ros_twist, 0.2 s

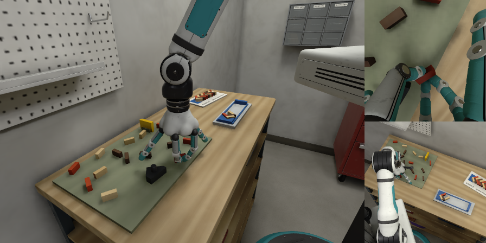R 197 509 863, 0 0 -100, -97 -24 0, 10, tips 0 -13 147, 104 -34 137, 7 11 147, -7 11 146, -104 -34 137. Base. Camera -266 585 1207, 88 -16 -45, -20 -98 -3

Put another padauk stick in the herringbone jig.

twist: {linear: {x: 0.044, y: -0.047, z: 0.102}, angular: {x: 0.00, y: 0.00, z: 0.00}}
gripper: {position: 0.000}
thumb: {thumb_x: 0.000, thumb_y: 0.000, thumb_z: 0.000}
index: {index_x: 0.000, index_y: 0.000, index_z: 0.000}
middle: {middle_x: 0.000, middle_y: 0.000, middle_z: 0.000}
ring: {ring_x: 0.000, ring_y: 0.000, ring_z: 0.000}
little: {little_x: 0.000, little_y: 0.000, little_z: 0.000}
cmd_vel: {linear: {x: 0.000, y: 0.000}, angular: {z: 0.00}}
